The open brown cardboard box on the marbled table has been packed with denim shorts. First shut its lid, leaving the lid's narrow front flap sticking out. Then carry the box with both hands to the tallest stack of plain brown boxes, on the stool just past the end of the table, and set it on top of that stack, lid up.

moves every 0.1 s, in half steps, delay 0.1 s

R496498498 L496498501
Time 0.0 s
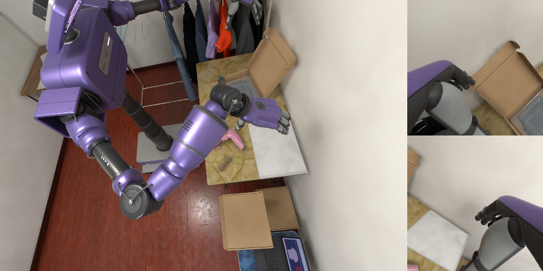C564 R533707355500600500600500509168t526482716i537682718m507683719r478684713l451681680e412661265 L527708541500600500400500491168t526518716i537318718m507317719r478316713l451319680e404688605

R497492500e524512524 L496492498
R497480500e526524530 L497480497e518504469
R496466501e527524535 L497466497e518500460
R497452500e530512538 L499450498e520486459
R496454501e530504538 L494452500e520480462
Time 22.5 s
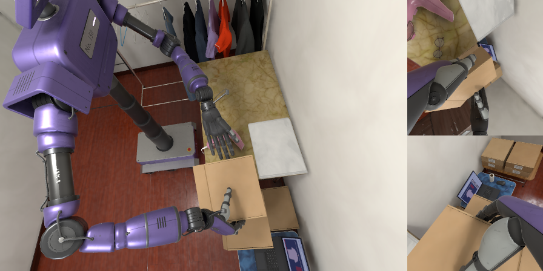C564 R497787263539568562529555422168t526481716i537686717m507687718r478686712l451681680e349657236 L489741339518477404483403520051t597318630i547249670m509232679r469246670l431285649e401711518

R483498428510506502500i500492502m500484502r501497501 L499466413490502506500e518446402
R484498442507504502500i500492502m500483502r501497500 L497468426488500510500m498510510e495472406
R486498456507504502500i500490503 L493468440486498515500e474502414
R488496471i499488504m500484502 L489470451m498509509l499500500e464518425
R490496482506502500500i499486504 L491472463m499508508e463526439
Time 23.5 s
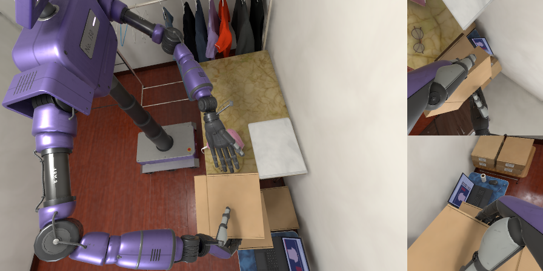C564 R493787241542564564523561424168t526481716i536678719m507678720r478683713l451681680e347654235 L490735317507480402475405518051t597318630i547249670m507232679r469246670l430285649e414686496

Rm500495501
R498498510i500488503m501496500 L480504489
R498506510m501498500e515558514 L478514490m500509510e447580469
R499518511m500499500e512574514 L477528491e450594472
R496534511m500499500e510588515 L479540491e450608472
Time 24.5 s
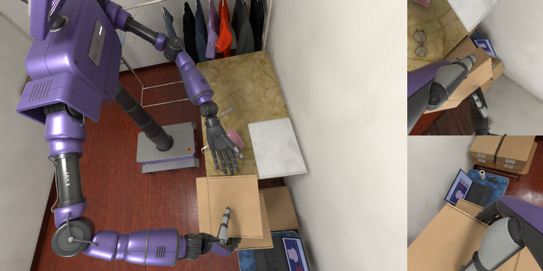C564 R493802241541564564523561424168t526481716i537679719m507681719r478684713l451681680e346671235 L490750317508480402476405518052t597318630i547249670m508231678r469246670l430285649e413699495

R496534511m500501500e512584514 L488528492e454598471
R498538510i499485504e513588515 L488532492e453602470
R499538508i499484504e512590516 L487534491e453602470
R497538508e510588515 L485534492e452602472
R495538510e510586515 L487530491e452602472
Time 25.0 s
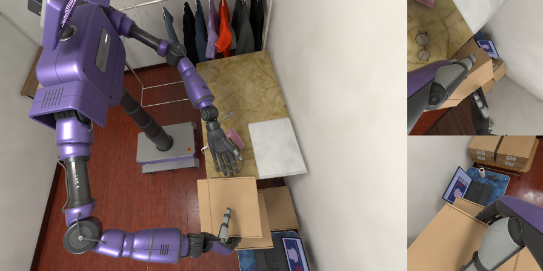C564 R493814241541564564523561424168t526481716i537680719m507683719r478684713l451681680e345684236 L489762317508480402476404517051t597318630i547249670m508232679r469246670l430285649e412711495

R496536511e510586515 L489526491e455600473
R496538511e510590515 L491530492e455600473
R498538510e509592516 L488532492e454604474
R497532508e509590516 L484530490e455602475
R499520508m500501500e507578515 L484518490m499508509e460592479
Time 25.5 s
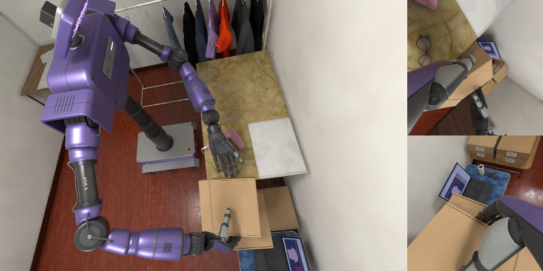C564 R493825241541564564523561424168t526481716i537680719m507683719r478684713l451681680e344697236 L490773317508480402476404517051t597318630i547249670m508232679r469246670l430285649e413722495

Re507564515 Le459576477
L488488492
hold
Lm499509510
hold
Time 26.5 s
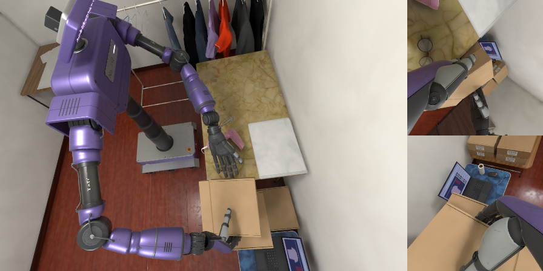C564 R493827241542564564523561424168t526481716i537680719m507683719r478684713l451681680e343703236 L490776317508480402476405517051t597318630i547249670m507232679r469246670l430285649e414726496

hold
hold
Lm500508508
hold
R497496508503496500500 L485492489
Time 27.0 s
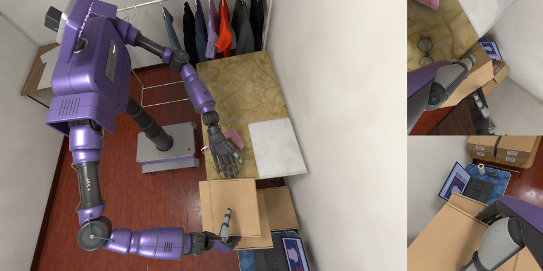C564 R493827241542564564523561424168t526481716i537680719m507683719r478684713l451681680e343703236 L490776317508480402476405517051t597318630i547249670m507232678r469246670l430285649e414726496

R497498508501496502500 L484494490m500508509
R498500507501494502500i499484504 L482494489
R501502507501494504500 L481498490
R501502507501494504500 L481500490
R502502509500494506500 L481500490
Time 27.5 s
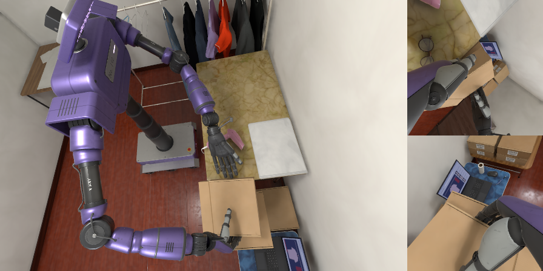C564 R493829240538566565522561424168t526481716i537680719m507683719r478684713l451681680e344705237 L488778317508480402476405517052t597318630i547249670m507231678r469246670l430285649e414727496

R499502508500494506500 L481500490
R501502510501494504500 L478502490
R499504508501494504500 L481500490
R502502509501492504500 L481502490
R501502510500492506500 L478508490
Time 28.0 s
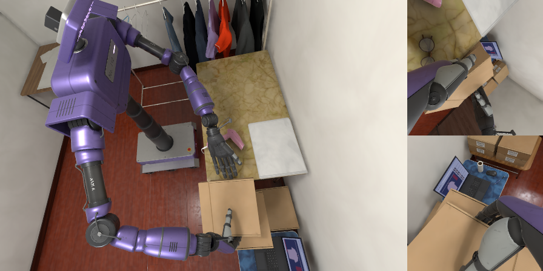C564 R493831240532570565521561424168t526481716i537680719m507683719r478684713l451681680e348709239 L487780317508480402475405518052t598318630i547249670m507231678r469246670l430285649e412729495

R501504510500494506500 L475510490m500509510
R501506510501494504500 L475506490
R501506510501494504500 L475508490
R499506511 L475510490
R499508511 L475514490
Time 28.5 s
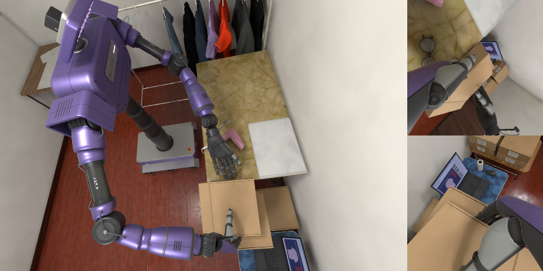C564 R494833240525572564521561423168t526481716i537680719m507683719r478684713l451681680e352713241 L487782316508480402474405518052t597318630i547249670m508231678r469246670l430285649e411731494

R496510511503496500500 L474514491
R496512511 L475514490m501509510
L477510488
Ri499486503
hold
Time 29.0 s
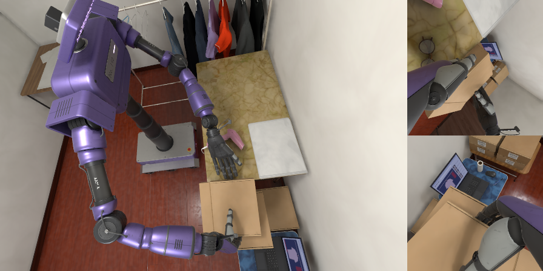C564 R494834240525574563521559422168t526481716i537678720m507683719r478684713l451681680e353714242 L487783316507480402473405518052t597318630i547249670m507231678r469246670l430285649e409733494

L472512489
hold
hold
Ri499485504
Rt500501501i499486504m500498500r500498500l500499501
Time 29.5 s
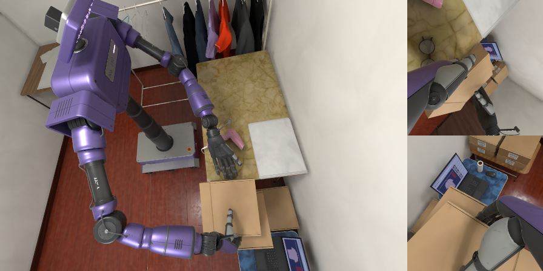C564 R494834240525574563521559422168t526481716i537678720m507683719r478684713l451681680e353714242 L487784316507480402473405518052t597318630i547249670m508231678r469246670l430285649e409733494

R495504510t500510502i500496501m500490500r500490500l500493504 L469512492m500510510
R495506507t500511502i500502500m500488500r500488500l500492504 L469512498
R497504505t500512501i500503499m500488500r500488500 L470512505m499509510
R496502501t500510499m500501500r500488500l501493503 L469508513
R495498491t500509499r500499500l500497502 L474494522m497506507
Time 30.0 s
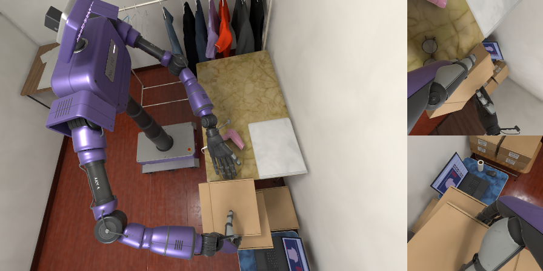C564 R494835240525573564522560423157t527493718i537678720m507675719r478672713l451672684e353714242 L486784318508479403474405518050t597318630i547249670m510234681r469246670l430285649e410733495

R491494481t500510499r500502500 L484476527
R481486469t500513500l500497502 L495450534m498504503
R465478459502502499500t500507500m500499500r500503500l500499500 L494438542m500495494
R449480459505504496500t500508501i500497501m500495500r500500501l500503498e488478489 L494438542m501492491
R440486467509506495500t499504500i500499499r500494500l500497501e480474486 L495444536m501492491e498514541
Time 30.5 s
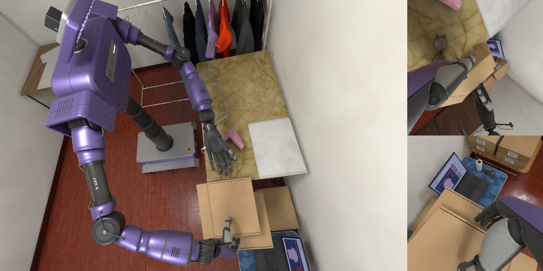C564 R490832233525571566522562425140t527511717i536677720m507676719r478672713l452665688e351713241 L482778327511474404480405523048t597318630i547249670m507238685r469246670l430285649e415731508

R434494470510508494500i500493499m500488500r500488500l500492503 L492448531496496514500e482540537
R437498476512508495500t500502500m500488500r500489500l499489503 L491458529e478548532
R439500479513508494500t500501500i500496498m500488500r500488500l499495501 L489462528m500499500e480540525
R442504484513510494500i500492499m500488500r500488500l499499499 L487470525e487526522
R442506484513510494500i500489500m500488500r500495500l499504498 L487470522
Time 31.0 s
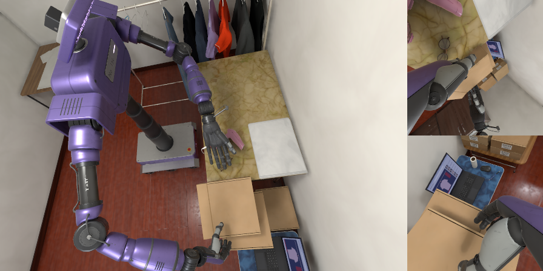C564 R477831228533563570521567429123t526515718i536668720m507661719r478658713l453648693e341701235 L483768334513476404484404522051t597318630i547249670m508232678r469246670l430285649e416731519

R442506484516508494500i500489500m500495500r500495500l499506498 L484472522
R441506487516508494500i500488500m500496500 L483472526
R440508489515508493500t500506500i500498500r500498500l498507497 L482476528
R443508489516510491500t501518499i500495500m500494499l498506497 L481478530
R441508490516510491500t500499500i501496500m500499500 L482480531e495508528
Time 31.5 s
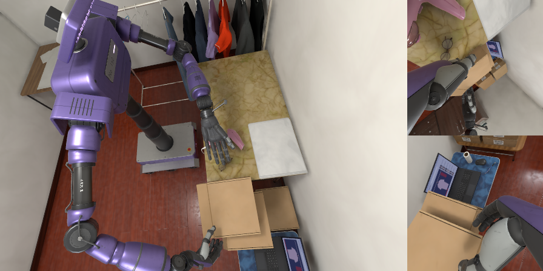C564 R463832223545550574520575437106t526519718i536653720m507649719r478649713l454647694e330700234 L482761341515475404486404523052t597318630i547249670m508231679r469246670l430285649e416733527

R434512488519510489500l499505498 L480476535e484524530
R412516481527516485500i500498500l500502499 L474468552499500498500e473538545
R387522476534520481500 L468462570e477528565
R376522475537524479500l500499500 L466458577e487508577
R387522489537524479500 L466460574e494494579
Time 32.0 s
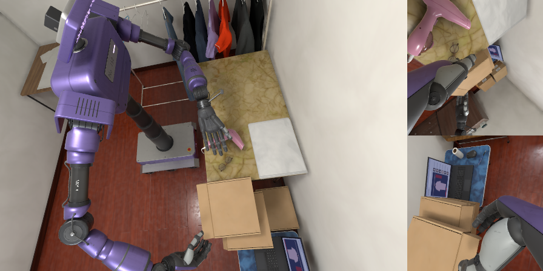C564 R442835217561528574522584451106t526516718i537648720m507648719r478649713l452652691e309715240 L478754357516477404485403521052t597318630i547249670m508231679r469246670l430285649e410741540

R414520516537524484500e439590561 L468464570e486502570
R444514548536524493500e439578564 L471466562e476516555
R474506580535524501500e436554555 L474472543e482510540
R495500602535524507500e442522537 L483482526
R505500610535522510500e450504525 L491494508
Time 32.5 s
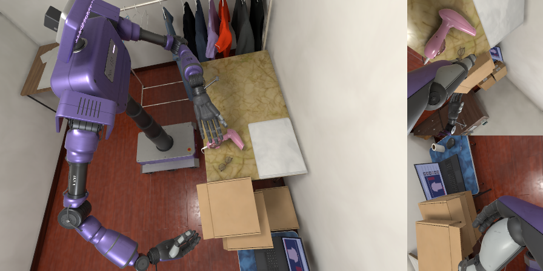C564 R427836226579502562518595474106t526516718i537648720m507648719r478649713l452652691e286733256 L472745373516476404485403522052t597318630i547249670m508231679r469246670l430285649e405744557

R505500612533520511500e458508525
R502498612533520511500 L493500498
R502496612535520510500
R503498611535520510500
R505498610535518510500e491500505
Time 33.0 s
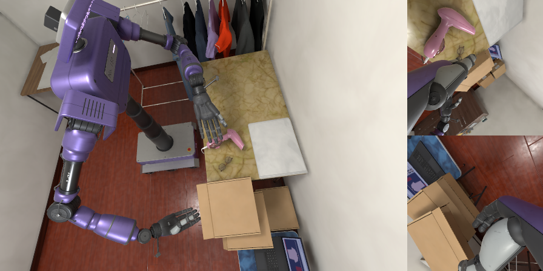C564 R429835254591495541504600501106t526516718i536648720m507648719r478649713l452652691e269732263 L472745374515474405485404524052t597318630i547249670m508231679r469246670l430285649e404745559

R503496608533518511500e499498498
R501494597529514509500
R502496572522508507500
R501498544515504505500
R500500518
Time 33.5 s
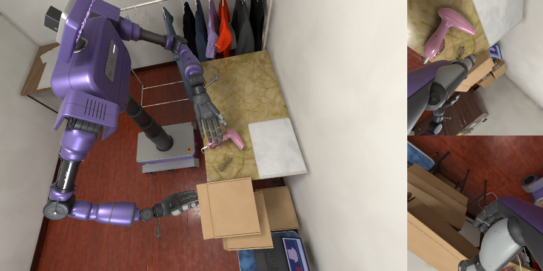C564 R431834276597495522499597525106t526516718i536648720m507648719r478649713l452652691e263730266 L472745374515474405485404524052t597318630i547249670m508231679r469246670l430285649e404745559

hold
L494498500
hold
R500498503
hold
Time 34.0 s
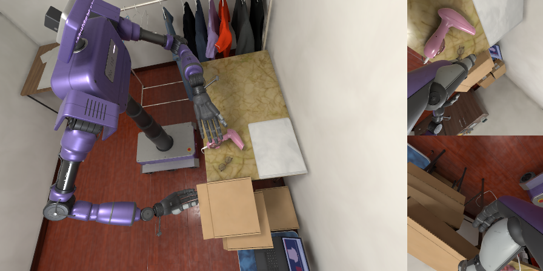C564 R431835277597496523498596527106t526516718i536648720m507648719r478649713l452652691e263729265 L472745374515474405485404524052t597318630i547249670m508231679r469246670l430285649e404745559

L493498498
L493498498
hold
hold
R507500499
R521502497500498500500
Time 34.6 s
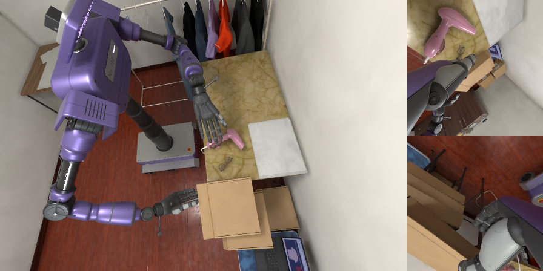C564 R431834278597496523498596527106t526516718i536648720m507648719r478649713l452652691e263729265 L472745374515474405485404524052t597318630i547249670m508231679r469246670l430285649e404745559

R540502497500496500500 L496498498
R554504498500494500500
R558504500500496500500
R558504503
R554502504500500503500
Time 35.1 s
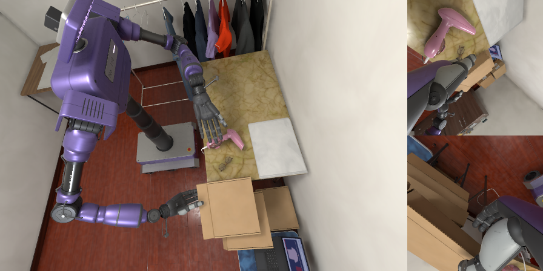C564 R442836278596494527499596527106t526516718i536648720m507648719r478649713l452652691e273734262 L472745374515474405485404523052t597318630i547249670m508231679r469246670l430285649e404745559

R549502505
R542502506
R535502507
R528500505
R522500504
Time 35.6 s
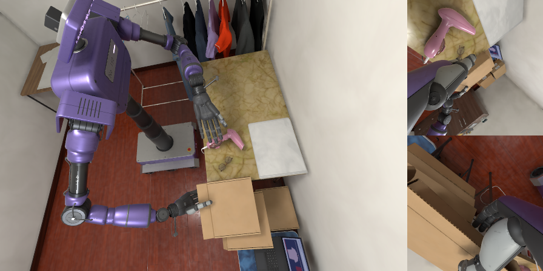C564 R455837279596494527499596527106t526516718i536648720m507648719r478649713l452652691e285737259 L472745374515474405485404523052t597318630i547249670m508231679r469246670l430285649e404745559

R517500504
R510498502
R504498502
hold
hold
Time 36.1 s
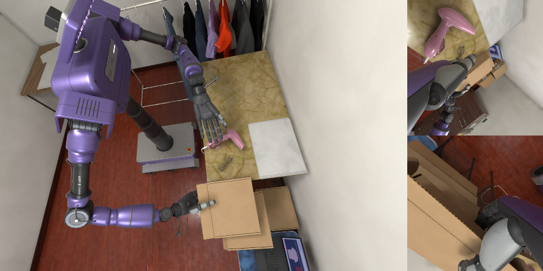C564 R460837279596495527498596527106t526516718i536648720m507648719r478649713l452652691e289736256 L472745374515474405485404524052t597318630i547249670m508231679r469246670l430285649e404745559

hold
hold
hold
R498500504
hold
hold
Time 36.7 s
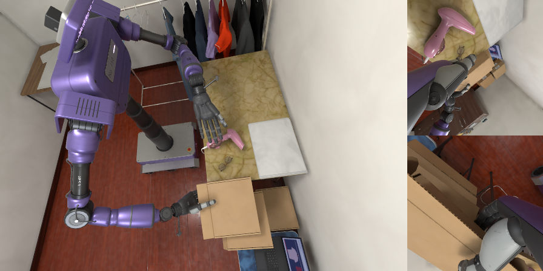C564 R460837280596495527497596527106t526516718i536648720m507648719r478649713l452652691e290736256 L472745374515474405485404524052t597318630i547249670m508231679r469246670l430285649e404745559

hold
Ri500492500m500492500r500492500l500491500
Ri500488500m500488500r500488500l500488500
Ri500488500m500488500r500488500l500489500
Ri500488500m500488500r500488500l500490500
Rt500504500i500501500m500502500r500496500l500497500
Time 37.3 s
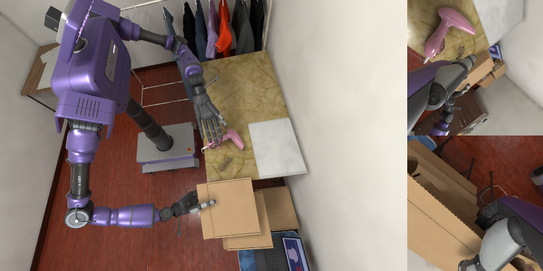C564 R460837280596495527497596527093t526516718i536635720m507636719r478637713l452639691e290736256 L472745374515474405485404524052t597318630i547249670m508231679r469246670l430285649e404745559

Rt500507500i500503500m500504500
Rt500510500i500500499m500501500r500501500
Rr500496500l500497500
Rt500505500i500496500m500496500r500495500l500495500
Rt500505500i500496501m500496500r500494500l500494500
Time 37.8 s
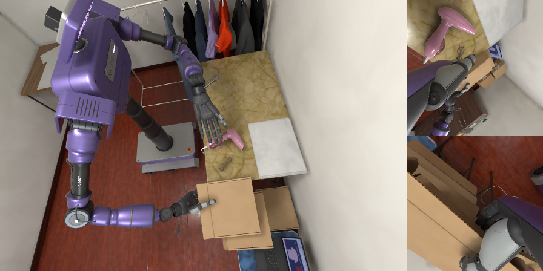C564 R460837280596495527497596527081t527526718i536633719m507634719r478631713l452635691e290736256 L472745374515474405485404524052t597318630i547249670m508231679r469246670l430285649e404745559

Ri500496500r500499500l500496500
Rt500505500i500495500m500496500r500498499l500496500
Rt500507499i500495499m500496499l500496500
Rt500508499i500494499m500496499
Rt500509499i500493499m500496499l500498500
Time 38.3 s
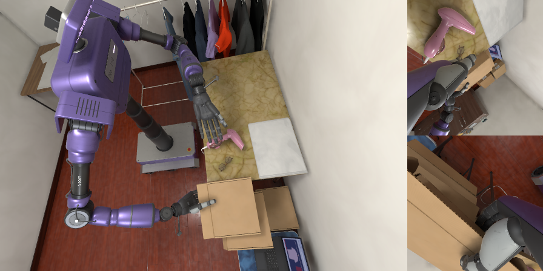C564 R461837280596495527497596527074t527529718i536629719m508630719r478629713l452628691e290736256 L472745374515474405485404524052t597318630i547249670m508231679r469246670l430285649e404745559

Rt500510499
Rt500511499m500496500l500499500
R497496497502500499500i500492499m500495499
R496494495504500499500t500513498
R497494487507500496500i500491499e520512501
R498492476509500495500t501514498e516522510
R498494464507500496500t501516498
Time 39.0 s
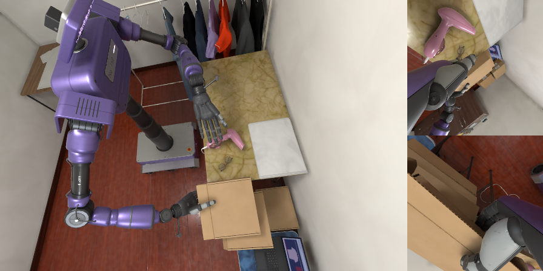C564 R460837278596493527498595530073t526529717i537628719m507629719r478629712l452626691e289737257 L472745374515474405485404524052t597318630i547249670m508231679r469246670l430285649e404745559

R502498456505502496500t502515498
R505504451499504496500
R505510451496504495500t503514498i500493499
R503518455492504497500
R504524462486504496500t503513498
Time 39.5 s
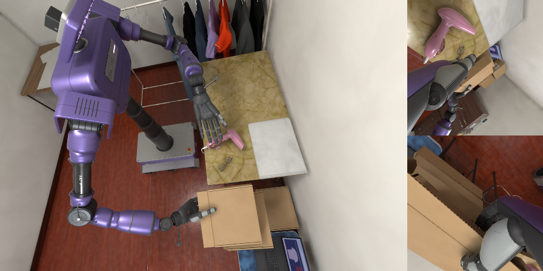C564 R461838266596492527499596529073t525529717i537628719m508629719r478630712l452626691e291740259 L472745374515474405485404524052t597318630i547249670m508231679r469246670l430285649e404745559

R505528469483504496500t503513499
R503532479483504499500
R501532489483506499500
R502530496483506499500i499494499
R500528500484504500500
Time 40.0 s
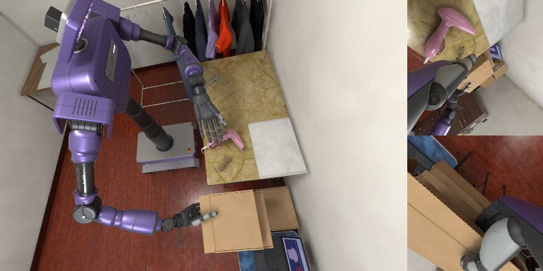C564 R463847260596495526501599512073t526529718i537628719m508629719r478629712l452626691e293745262 L472745374515474405485404524052t597318630i547249670m508231679r469246670l430285649e404745559

R500522503487502500500
R500516503490502501500
R498512504494502502500t502511499m500496500r500499500
R497508503497502503500
R497504503497500503500
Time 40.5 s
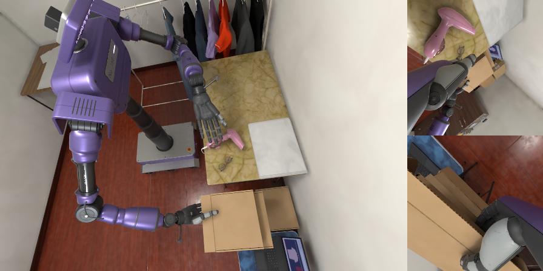C564 R463853260597499525501600500073t527529718i536629719m507629719r478629712l452626691e294747263 L472745374515474405485404524052t597318630i547249670m508231679r469246670l430285649e404745559

R497502503
hold
hold
Rt501511499
R499498498500500500500m500497499
Rt500510499
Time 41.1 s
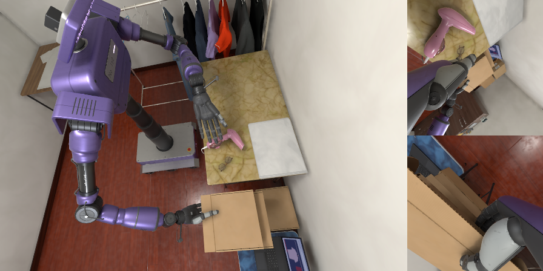C564 R463853260597500525500600499073t527529718i536628719m507628720r478629712l452626691e295746262 L472745374515474405485404524052t597318630i547249670m508231679r469246670l430285649e404745559

R497498500
hold
Rt500509499i500495499m500497499
Rt500504500i500498500m500499500
Rt500499500i500501500m500501500r500501500l500501500
Rt500498500i500502500m500502500r500502500l500502500
Rt500497500i500503500m500503500r500504500l500504500
Rt500496500i500504500m500504500r500505500l500505500
Rt500491500i500511500m500511500r500512500l500517500
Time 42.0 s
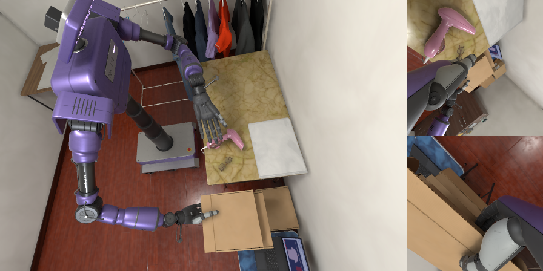C564 R463853260597500525500600499079t527526718i536632719m507632720r478632712l452629691e295746262 L472745374515474405485404524052t597318630i547249670m508231679r469246670l430285649e404745559

Ri500513500m500513500r500513500l501515500
Rt499495500
Rt499499500l500506500
hold
hold
hold
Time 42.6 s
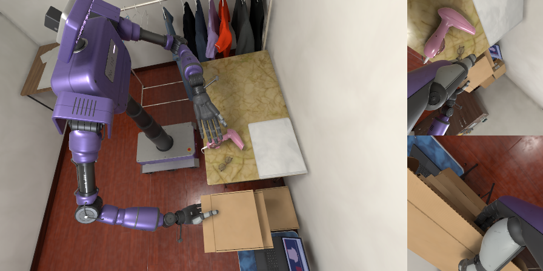C564 R463853260597500525500600499101t526518718i536645719m507645720r478646712l452649691e295746262 L472745374515474405485404524052t597318630i547249670m508231679r469246670l430285649e404745559

R487502500
R474504501
R452504499
R438500495
R437490486502504499500
R449478475502510499500
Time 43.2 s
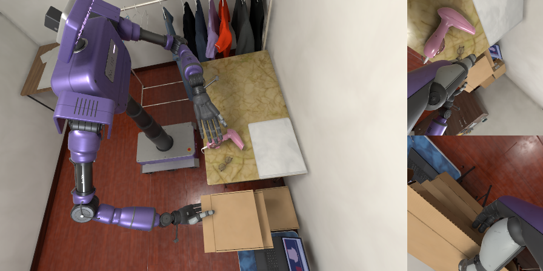C564 R454854259597501525499600499101t526518718i536645719m507645720r478646712l452649691e288744263 L472745374515474405485404524052t597318630i547249670m508231679r469246670l430285649e404745559

R470462462500516497500
R488450455502522496500
R499444450502524496500
R503446452502522496500
R513458463502516496500
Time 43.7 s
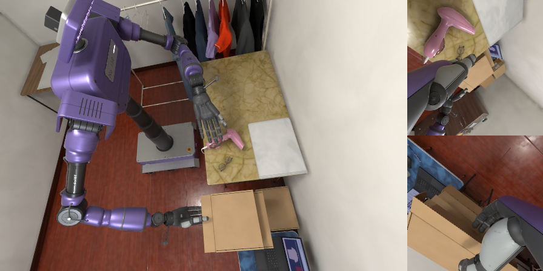C564 R447844248600501509499600500101t526518718i536645719m507645720r478646712l452649691e280733258 L471745374515474405485404524052t597318630i547249670m508231679r469246670l430285649e404745559

R523472478503510497500
R536486490500506497500
R541494499
R542498503
R545498506
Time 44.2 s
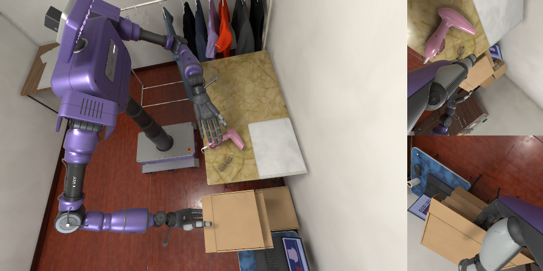C564 R455838242600500500500600500101t526518718i536645719m507645719r478646712l452649691e288726251 L472745374515474405485404524052t597318630i547249670m508231679r469246670l430285649e404745559

R546496508501502502500
R545496506
R539498506
R532498507
R521498506
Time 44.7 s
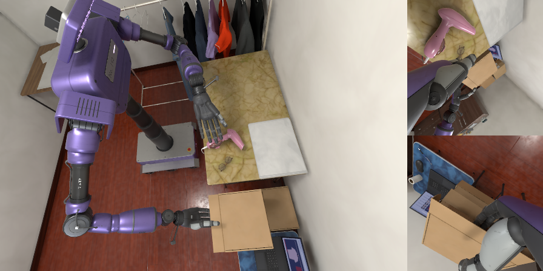C564 R467838243600499499501600499101t526518718i536645719m507646719r478646712l452649691e300726247 L472745374515474405485404524052t597318630i547249670m508231679r469246670l430285649e404745559

R511498506m499499500
R502500506
hold
hold
R498498501m500501500
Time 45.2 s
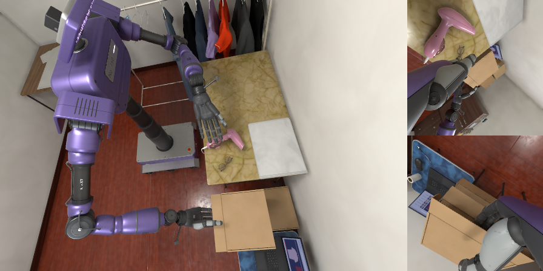C564 R470838244600500499500600500100t526518718i536645719m506644719r478646712l452649691e305724245 L472745374515474405485404524052t597318630i547249670m508231679r469246670l430285649e404745559

hold
R490498501m501501500
R479500500
R459500498
R439500497
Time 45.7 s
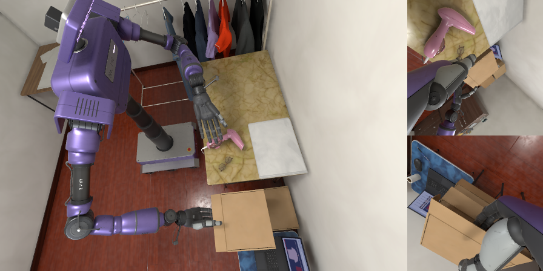C564 R469838244600501499499600500101t526518718i536645719m507645719r478646712l452649691e304723245 L472745374515474405485404524052t597318630i547249670m508231679r469246670l430285649e404745559

R427500495500500497500
R420500493
R418494491
R421486491
R431470494
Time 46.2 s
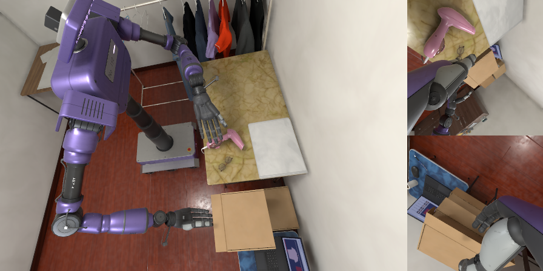C564 R451837243600502500498600501101t526518718i536645719m507645719r478646712l452649691e286721249 L472745374515474405485404524052t597318630i547249670m508231679r469246670l430285649e404745559

R441452493
R451440492
R458438494
R469448495
R480464496
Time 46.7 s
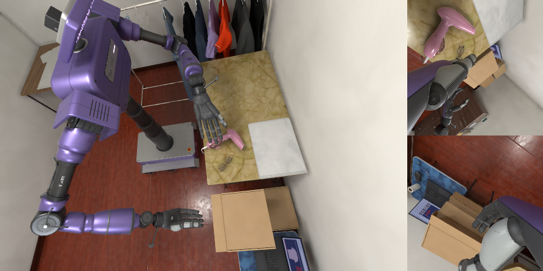C564 R436825242600503500497600501101t526518718i536645719m507645719r478646712l452649691e272708249 L471745374515474405485404524052t597318630i547249670m508231679r469246670l430285649e404745559

R489482496
hold
R497496497
hold
hold
